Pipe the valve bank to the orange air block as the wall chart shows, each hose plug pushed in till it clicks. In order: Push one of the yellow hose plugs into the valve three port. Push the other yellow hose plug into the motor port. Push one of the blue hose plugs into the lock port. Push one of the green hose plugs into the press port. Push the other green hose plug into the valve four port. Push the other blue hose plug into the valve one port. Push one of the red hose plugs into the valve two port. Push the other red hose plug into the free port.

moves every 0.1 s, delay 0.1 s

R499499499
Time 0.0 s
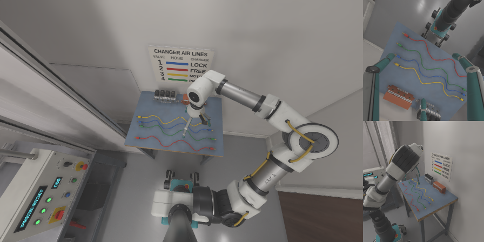C564 R515664324500600500400500509175t500404700i583548700m417548700e591588276

B502504500
B506514499
B512529498
B518543498
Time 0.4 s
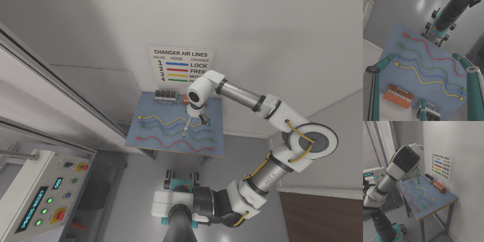C564 R513664324499600500400499509175t500404700i583548700m417548700e588588276

B522552498
B524557497
B524556497
B522551497
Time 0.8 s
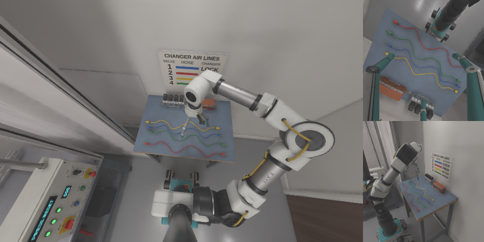C564 R512664324500600500400500509175t500404700i583548700m417548700e589588276

B519541498
B514530498
B507516499
hold
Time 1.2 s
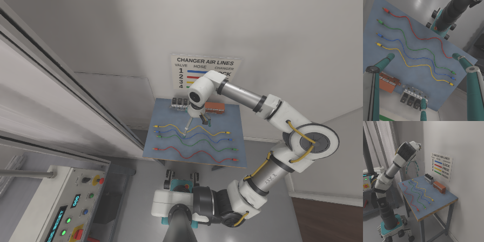C564 R517664323500600500400500509175t500404700i583548700m417548700e595589274

hold
hold
hold
hold
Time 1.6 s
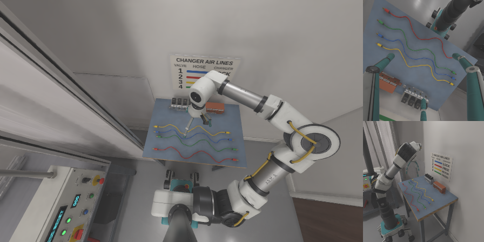C564 R516664324499600500400499509175t500404700i583548700m417548700e592589275

hold
hold
hold
hold
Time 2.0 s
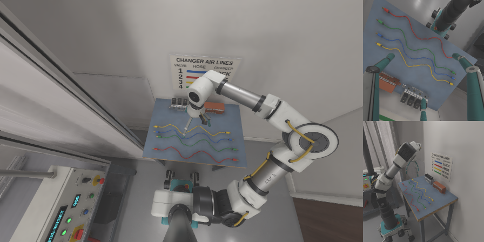C564 R515664324500600500400500509175t500404700i583548700m417548700e591588276

hold
hold
R499496498
R498490498e503499502
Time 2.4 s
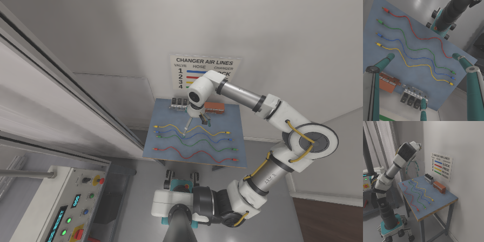C564 R515664324500600500400500509175t500404700i583548700m417548700e591589276

R498483498e504494503
R498477498e504489503
R499473498e503485502
R499469498e502483501
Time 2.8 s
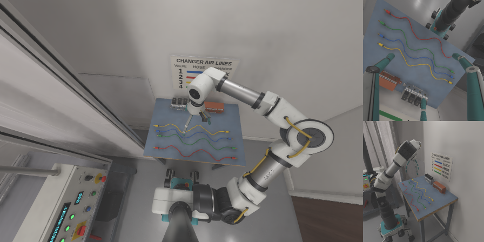C564 R515663327500600500400500509175t500404700i583548700m417548700e592591281

R499468499e501481500
R498470499e501481500
R498472499e501481500
R498475499e501481501
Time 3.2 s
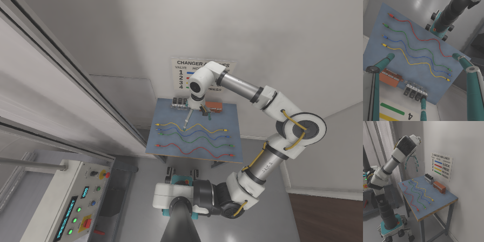C564 R516662334500600500400500509175t500404700i583548700m417548700e592593287

R499474500e502480500
R499473500e502479500
R499473500e502479500
R498473499e502479501
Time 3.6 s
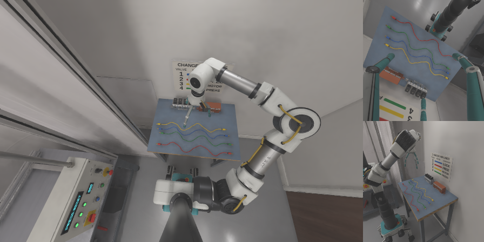C564 R517662339500600500400500509175t500404700i583548700m417548700e592595292

R498474499e502479501
R498472499e502479501
R499474499e502479501
R499473499e503479501
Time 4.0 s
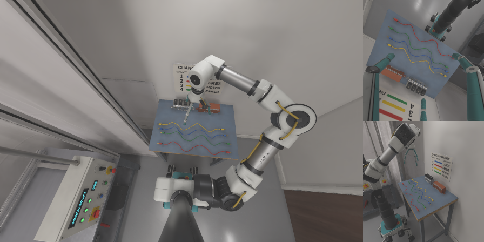C564 R517662343500600500400500509175t500404700i583548700m417548700e592596296

R499473500e503479501
R499473500e503480502
R499474499e503480502
R499473499e503480502
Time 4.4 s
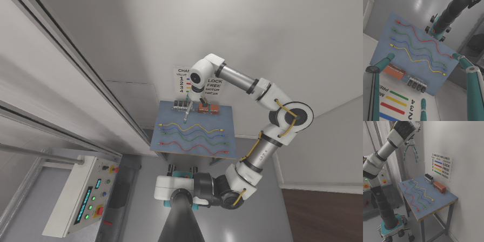C564 R517663346500600500400500509175t500404700i583548700m417548700e593598299

R498474499e503480503
R498473499e503480503
R498474499e503480504
R499473499e504480504
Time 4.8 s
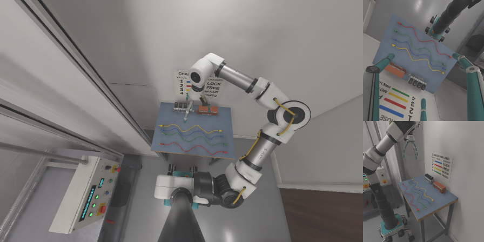C564 R517663347500600500400500509175t500404700i583548700m417548700e593599301

R499475499e504481505
R498479499e504484505
R498485499e504491505
R498491499e504498505
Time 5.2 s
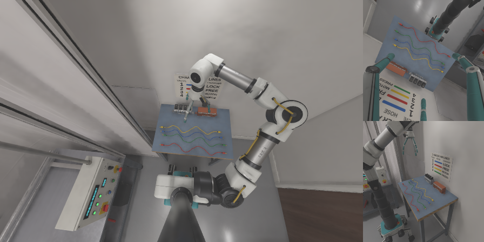C564 R517664348500600500400500509175t500404700i583548700m417548700e594601303

Re503502503
hold
hold
hold
Rt500507500i494497500m506497500
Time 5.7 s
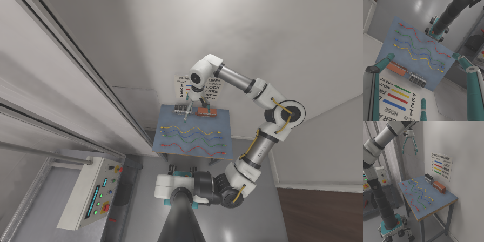C564 R517665348500600500400500509175t500404700i583548700m417548700e594602305

Rt500510501i491495502m509495502
Rt500531507i473484507m527484507
Rt500531505i473484505m527484505
Rt500532503i473484504m527484504
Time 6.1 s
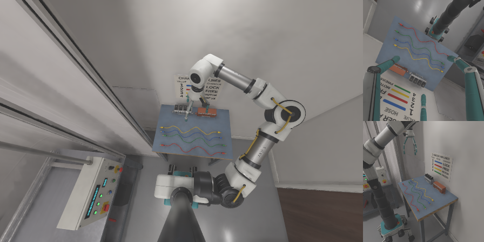C564 R517665348500600500400500509135t500427704i564537704m436537704e594602305

Rt500532500i472484501m528484501
Rt500531498i473484499m527484499
Rt500526496i479488497m521488497
Rt500516495i487492496m513492496
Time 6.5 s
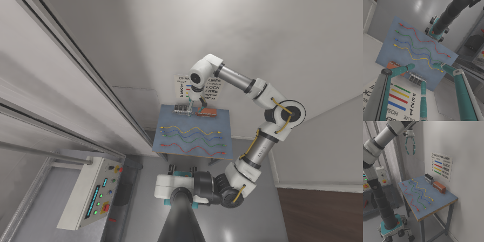C564 R517665348500600500400500509052t500469704i529516706m471516706e594602305

Rt500509496i490495495m510495495
Ri493496496m507496496
hold
hold
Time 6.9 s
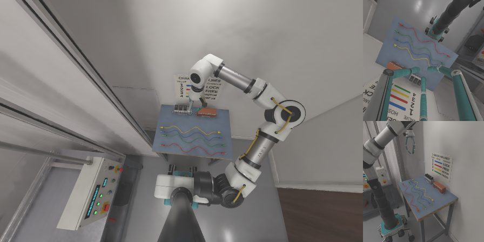C564 R517665348500600500400500509023t500482699i516509700m484509700e594602305

hold
hold
hold
R497498497
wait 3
R498498499
hold
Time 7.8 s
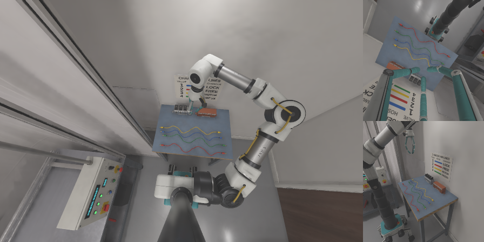C564 R517664347500600500400500509023t500482699i516509700m484509700e594602305

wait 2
R498500499500499500500
R497501499500498500500
R495503499499495501500
R492505499499493502500
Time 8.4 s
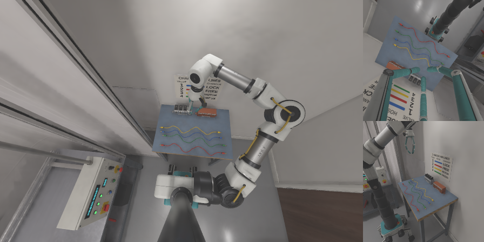C564 R516665347500600500400500508023t500482699i516509700m484509700e594602305

R490507500498490504500e502506503
R488510500498487505500e501506504
R486511500498484505500e501506504
R484513500498482506500e500508506
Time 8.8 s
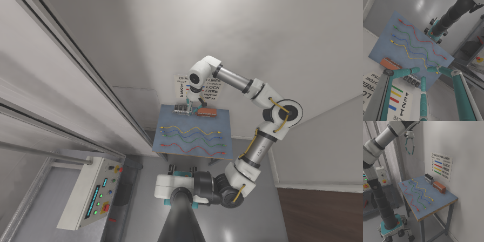C564 R513667347496600497400495496023t500482699i516509700m484509700e593604306

R482515501498480507500e500510507
R480518501498477509500e501512508
R479519501498475511500e501513509
R477520501499473512500e500514509
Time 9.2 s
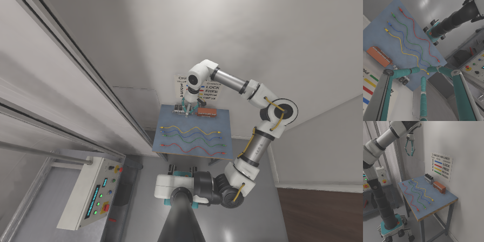C564 R507673348488599493405487472023t500482699i516509700m484509700e593606308

R475521501499472513500e500515510
R473523502501471514500e499517511
R472523502502470515500e499517511
R471525503504469517500e499518511
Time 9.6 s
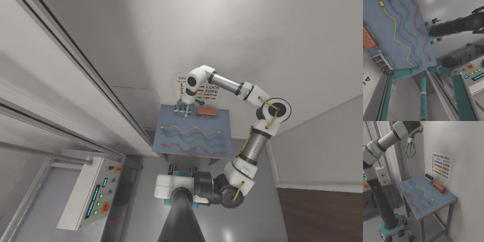C564 R498680348477596486422473444023t500482699i516509700m484509700e592611312

R471525503505469518500e499519511
R471525503507469519500e499520511
R470526504508469520500e499522511
R470526505510469520500e498522511
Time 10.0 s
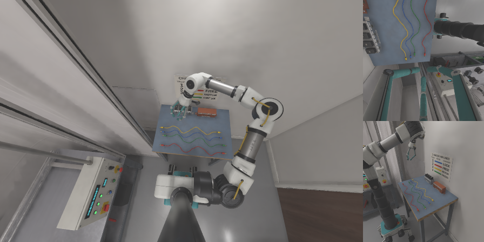C564 R488688349464591481453465419023t500482699i516509700m484509700e590616316

R470528506512469521500e498523511
R471527507514470521500e498523511
R472529507516472521500e499525510
R473529508518474521500e498525510
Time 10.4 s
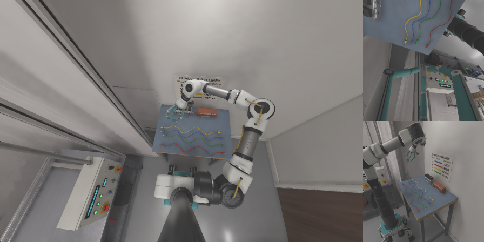C564 R478697351451584477493470405023t500482699i516509700m484509700e588623320

R474530509519475520500e499526509
R475530510521476519500e498526509
R477532511522477518500e498525508
R479533511524479517500e498524507
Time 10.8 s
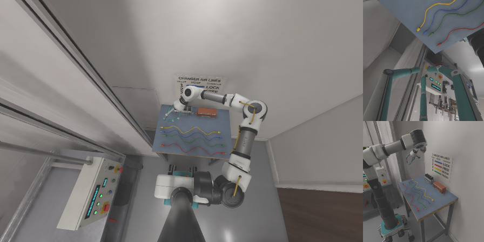C564 R469707354439576478526493404023t500482699i516509700m484509700e587631323

R481533512524480516500e497525507
R483534511525481514500e498525506
R485534512525483513500e497526506
R487535511526484511500e497524505
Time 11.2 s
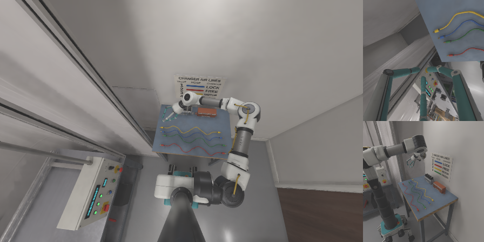C564 R462718359431570482546524415023t500482699i516509700m484509700e585639326

R489535511526485509500e499526504
R491535510526486508500e497525504
R492535510525487506500e499523503
R494535509524489505500e498521502
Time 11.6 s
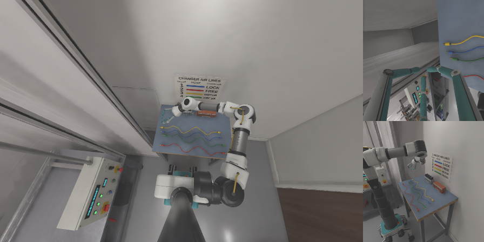C564 R459730363426566489556552435023t500482699i516509700m484509700e584647327

R496534508523489503500e498521502
R497532507521490502500e498520503
R498529506520490501500e497518502
R499530505519491500500e498518501
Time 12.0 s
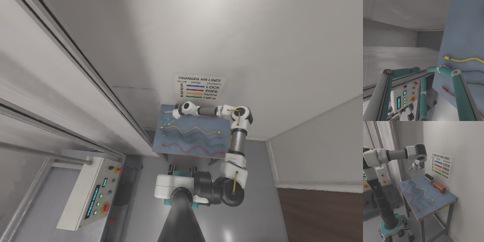C564 R457741367424565496560568458023t500482699i516509700m484509700e582653328

R500528504518492499500e498517501
R501526504516493498500e498513500
R501521503514494498500e500511499
R501520502512495498500e499512500
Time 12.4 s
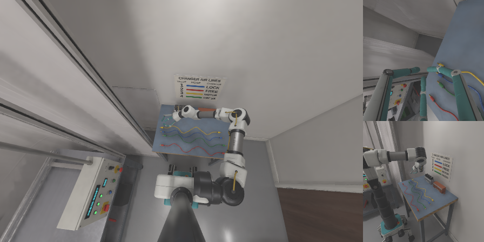C564 R458751369425566502564574478023t500482699i516509700m484509700e581658329

R501517501510495498500e499510500
R501513501508496499500e499507500
R500510500507497499500e501506499
R500507499505498499500
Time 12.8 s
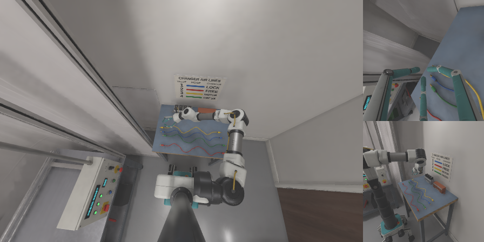C564 R459756370425566505566575490023t500482699i516509700m484509700e581661329

R500504499
hold
hold
hold
R498506499
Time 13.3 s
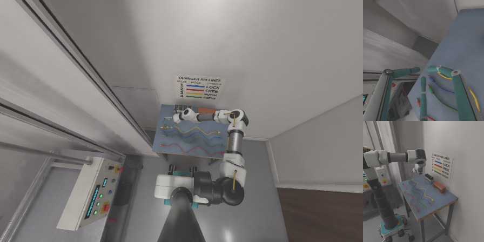C564 R459757370426567507566574494023t500482699i516509700m484509700e581662329

R498515499
R496531499
R495543500
R493547499
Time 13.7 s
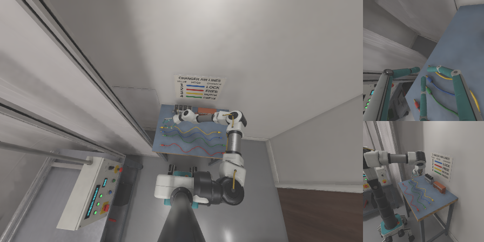C564 R458764370426567506567574494023t500482699i516509700m484509700e580665329

R493543500
R494532499
R496522499
R498511499
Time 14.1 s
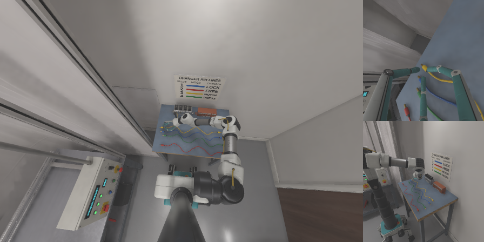C564 R457778370426567506566574494023t500482699i516509700m484509700e576679328

hold
R499501499
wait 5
R500499500
hold
hold
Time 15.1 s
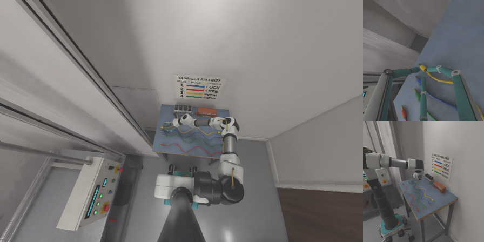C564 R456780370426567507566574494023t500482699i516509700m484509700e575682327

R499499499
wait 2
R497501498
R494503498t500511497i485492495m514492495
R491506498501500499500t500502500i498499500m502499500
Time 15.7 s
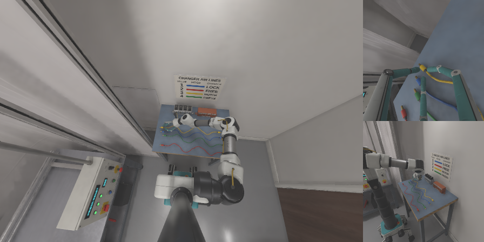C564 R456780370426567507566574494023t500482699i515509699m485509699e575682327

R490508498t500507498i491495497m509495497
R491510498t500519493i477487489m523487489
R493510499t500503499i496497499m504497499
R495508500500500500500t500493503i508505504m493505504
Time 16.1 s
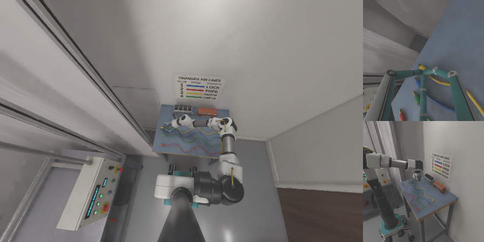C564 R454783370426567507567574494000t500494696i504502696m496502696e573684327

R496505500
R497503499m494504502
hold
hold
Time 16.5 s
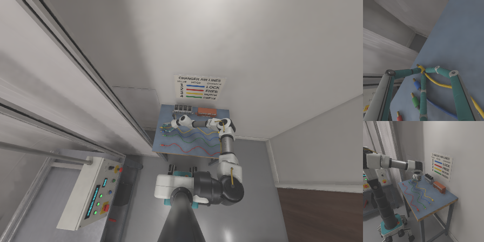C564 R453785370426567507567574494014t500486699i512507700m488507699e571686327

hold
Ri495498500m505498500
hold
Ri496498500m504498500
Ri497498499m503498500
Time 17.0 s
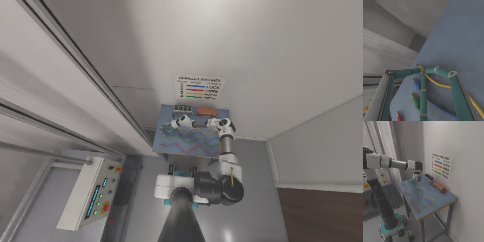C564 R453785370426567507567574494011t500486699i509505700m491505700e571686327

Ri496498498m504498499
Ri495497498m506497499
Ri493497497m507498498
Ri492498497m508498498
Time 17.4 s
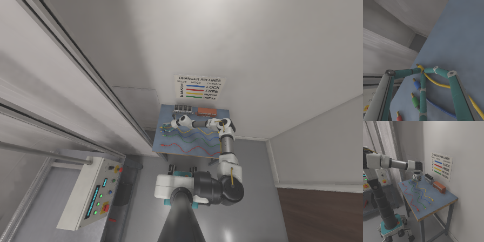C564 R453785370426567507567574494009t500486699i509504700m492503700e571686327

Ri490499497m508500497
hold
hold
R499496499
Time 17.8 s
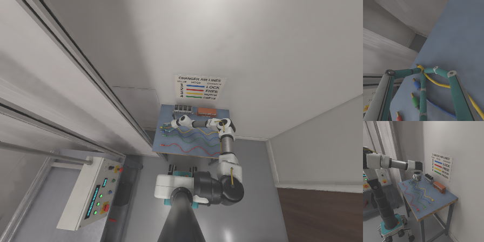C564 R453785370426567507567574494009t500486699i509504700m492504700e571686327

R499492499
R499486500
R499480501
R499475502
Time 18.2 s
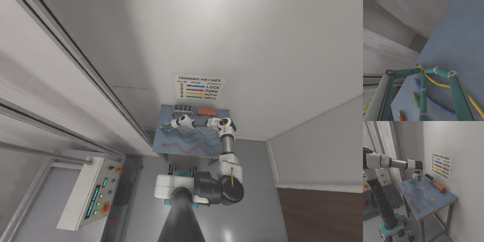C564 R453783370426567507567574494009t500486699i508504700m492504700e572685327

R500473503
R500475504
R500479503
R499486502
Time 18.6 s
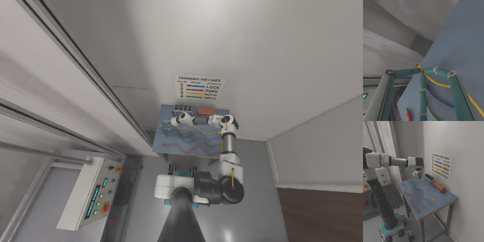C564 R453774372426567507567574494009t500486699i508504700m492504700e573678329

hold
hold
hold
R500496500500501501500
R502493502500504503500
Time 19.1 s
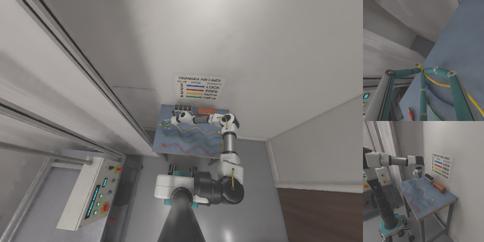C564 R453772372426567507567574494009t500486699i508504700m492504700e573675329

R506487504501508507500
R510482506502512509500
R513478507502515511500
R515477508503516511500
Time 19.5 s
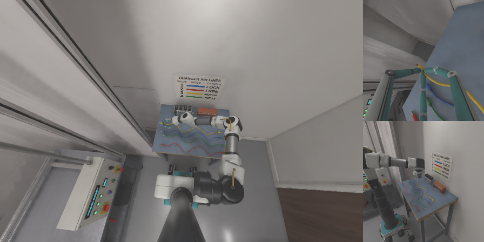C564 R455768374423562515561579489009t500486699i508504700m492504700e579678327

R516479507503517510500
R518481506503518509500
R519483504503518508500
R521485503503519507500e528534467
